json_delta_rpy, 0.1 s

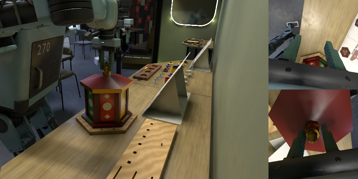R 350 -25 252, 0 -1 -100, -92 38 -1, 34. L 360 360 318, 0 1 -100, 96 -28 0, 50. Base. Camera 533 -796 468, -7 93 -37, 99 9 4

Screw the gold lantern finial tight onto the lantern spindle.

{}
